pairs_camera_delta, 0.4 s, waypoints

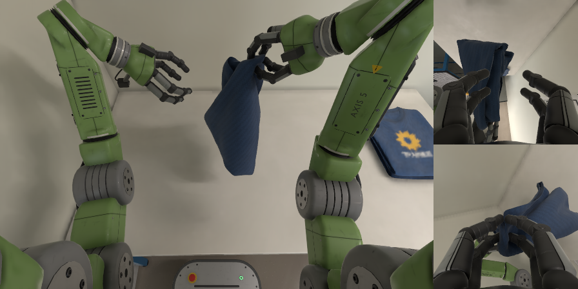R 96 -187 467, -52 -10 85, 44 82 37, 0, tips 19 -10 145, 18 6 143, -18 8 144, -18 -12 146. L -94 -164 559, 72 20 66, -15 -89 43, 57, tips 18 36 146, 18 -36 147, -18 -36 147, -18 36 147. Base. Head 0 56. Camera 740, 0 -56 -83

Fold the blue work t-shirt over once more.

R: position x=+0 y=-6 z=+6 rotation rx=-0.2 ry=-6.4 rz=-9.6 thumb thumb_x=-1 thumb_y=+21 thumb_z=-11 index index_x=+0 index_y=-27 index_z=-16 middle middle_x=+0 middle_y=-30 middle_z=-18 ring ring_x=+0 ring_y=+33 ring_z=-20 | L: position x=+0 y=+0 z=+0 rotation rx=+0.0 ry=+0.1 rz=+0.0 grip=+1 thumb thumb_x=+0 thumb_y=+0 thumb_z=+0 index index_x=+0 index_y=+0 index_z=+0 middle middle_x=+0 middle_y=+0 middle_z=+0 ring ring_x=+0 ring_y=+0 ring_z=+0 | base forward=+0 left=+0 turn_left=+0.0 | head pan=-0.1 tilt=+0.0
